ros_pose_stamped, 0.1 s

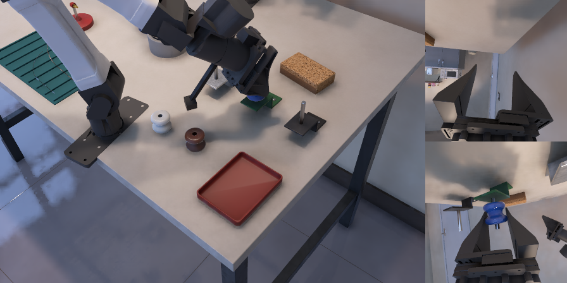R 307 -99 64, 44 65 -62, -83 56 -1, 38. L 285 304 112, 81 -6 -58, 14 99 10, 75. Camera 614 -704 636, -40 55 -73, 84 53 -5
right_pose: {position: {x: 0.3073, y: -0.0995, z: 0.0641}, orientation: {x: -0.425, y: 0.793, z: 0.204, w: 0.387}}
right_gripper: {position: 0.0375}
left_pose: {position: {x: 0.2848, y: 0.3038, z: 0.1120}, orientation: {x: 0.085, y: 0.886, z: 0.013, w: 0.456}}
left_gripper: {position: 0.0750}

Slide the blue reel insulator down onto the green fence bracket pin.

right_pose: {position: {x: 0.3077, y: -0.0990, z: 0.0549}, orientation: {x: -0.425, y: 0.791, z: 0.205, w: 0.391}}
right_gripper: {position: 0.0275}
